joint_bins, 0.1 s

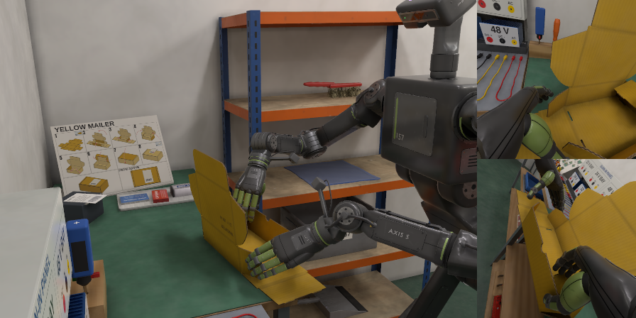R joints 33 46 -36 107 64 -65 -23, 485 -184 65, 14 -2 -99, 53 85 5, 45, tips 15 17 125, 21 76 125, 4 77 125, -13 78 122, -28 79 109. L joints 36 41 -57 110 26 -46 92, 502 59 59, 11 -69 -71, -98 -19 3, 96, tips 15 24 117, 21 -117 117, 4 -118 118, -13 -119 115, -28 -114 95. Torso joints 457. Base. Camera 820 932 556, -25 -93 -27, -96 26 -3

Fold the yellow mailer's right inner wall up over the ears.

128 128 128 128 128 128 128 120 128 128 128 128 128 128 128 128 128 128 128 128 128 128 128 126 122 129 128 120 123 133 255 126 130 126 128 128 128 128 128 128 128 127 126 128 127 127 128 128 128 128
